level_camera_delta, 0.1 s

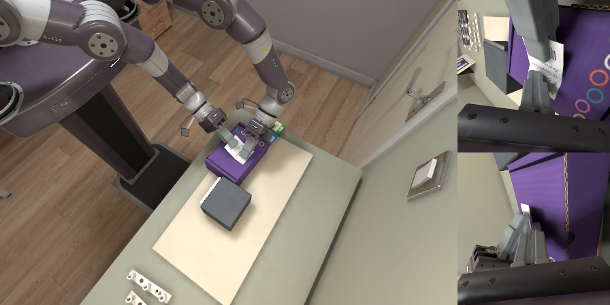R -6 669 368, 65 54 -53, -42 84 34, 0. L 34 676 331, -45 70 -55, 45 71 54, 0. Base. Camera 777, -2 89 45, 100 3 0

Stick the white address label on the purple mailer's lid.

R500500501500500500514 L499505499501500500501 B500500500
